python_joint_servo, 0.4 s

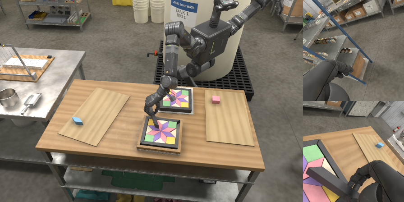R joints -3 137 -54 94 105 -45 105, 202 -738 103, 0 0 -100, -42 -91 0, 14, tips 15 33 124, 23 62 125, 6 62 125, -10 42 56, -22 42 51. L joints 163 62 -86 107 115 -115 51, 264 289 452, 0 0 -100, -100 0 0, 96, tips 15 12 123, 21 -106 124, 4 -106 125, -13 -107 122, -28 -104 102. Torso joints 241. Base. Camera 920 -1365 1100, -55 47 -69, 66 75 -1
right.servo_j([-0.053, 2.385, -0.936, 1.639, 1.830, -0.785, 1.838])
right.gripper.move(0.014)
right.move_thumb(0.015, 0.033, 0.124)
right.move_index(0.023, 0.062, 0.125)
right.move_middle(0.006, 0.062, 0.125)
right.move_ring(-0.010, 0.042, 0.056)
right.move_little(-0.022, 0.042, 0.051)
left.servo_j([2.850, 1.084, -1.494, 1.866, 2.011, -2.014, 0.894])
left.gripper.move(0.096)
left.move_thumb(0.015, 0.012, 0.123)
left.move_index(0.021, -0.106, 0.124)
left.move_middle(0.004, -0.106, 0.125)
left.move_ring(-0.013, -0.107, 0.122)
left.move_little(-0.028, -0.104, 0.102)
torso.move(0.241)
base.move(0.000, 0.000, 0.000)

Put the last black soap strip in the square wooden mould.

right.servo_j([-0.418, 2.340, -0.490, 1.331, 2.017, -1.151, 2.011])
right.gripper.move(0.000)
right.move_thumb(0.016, 0.049, 0.118)
right.move_index(0.023, 0.054, 0.122)
right.move_middle(0.006, 0.053, 0.121)
right.move_ring(-0.011, 0.043, 0.056)
right.move_little(-0.021, 0.041, 0.052)
left.servo_j([2.848, 1.085, -1.495, 1.869, 2.011, -2.013, 0.895])
torso.move(0.242)
